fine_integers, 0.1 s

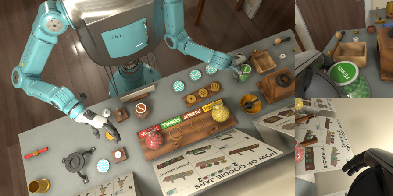R 510 -220 1042, 64 3 -77, 51 73 45, 87, tips 15 -4 124, 21 97 126, 4 98 125. L 420 477 884, 42 26 -87, 53 -85 0, 89, tips 15 5 125, 21 -98 126, 4 -99 126. Base. Camera 714 -87 1853, -34 8 -94, 37 93 -6
50966,-22019,104236,9003,23118,3613,8665,1508,-431,12420,2145,9701,12563,418,9768,12523,41988,47740,88392,-27933,-7964,-7468,8851,1539,492,12482,2136,-9812,12578,395,-9905,12553,0,0,0

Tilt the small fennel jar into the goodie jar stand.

50984,-22024,104217,9003,23118,3614,8653,1480,-354,12424,2142,9721,12559,419,9788,12522,41982,47727,88382,-27933,-7964,-7468,7851,1539,-38,12471,2136,-9279,12564,397,-9325,12553,-10,8,0
